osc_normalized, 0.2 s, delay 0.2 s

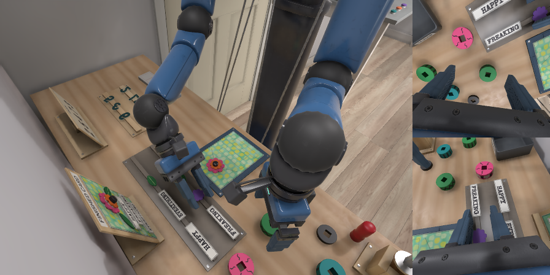R 520 165 62, 7 73 -68, 100 -10 -1, 34. L 482 310 119, 1 0 -100, -69 -73 -1, 94. Camera 709 342 556, -50 -44 -74, -68 73 3

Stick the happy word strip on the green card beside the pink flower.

[0.091, 0.041, -0.007, 0.013, -0.004, 0.006, 0.28, -0.001, 0.000, 0.000, 0.000, 0.000, 0.000, -1.00]
